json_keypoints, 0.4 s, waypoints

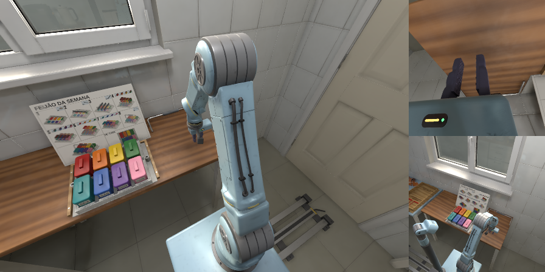R 484 -52 107, 0 1 -100, -1 100 1, 23. Base. Camera 11 148 660, 61 -32 -72, -46 -89 0
{"arm": {"points": [484.4, -52.7, 226.8, 484.3, -73.1, 106.6, 484.0, -30.4, 107.0]}, "base": [0.0, 0.0, 0.000]}

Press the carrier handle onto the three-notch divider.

{"arm": {"points": [494.4, -52.5, 240.8, 497.5, -78.3, 120.8, 494.4, -26.6, 120.8]}, "base": [0.1, -0.4, 0.000]}
